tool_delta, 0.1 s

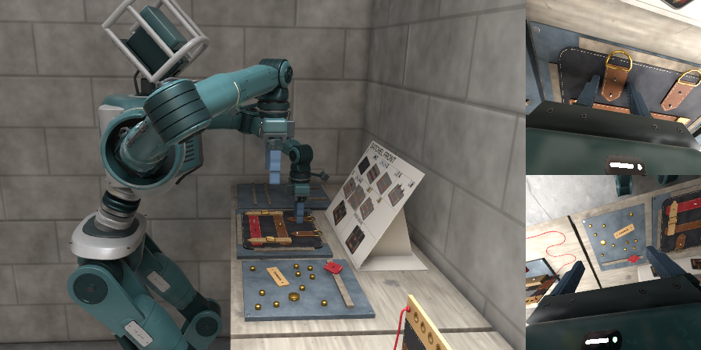R 24 255 946, 0 100 0, -7 0 100, 110. L 125 522 1366, 0 100 -1, 7 -1 -100, 48. Base. Camera 539, 0 27 96, 100 -2 0

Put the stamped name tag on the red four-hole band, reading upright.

L500500495500500500500 B500500500
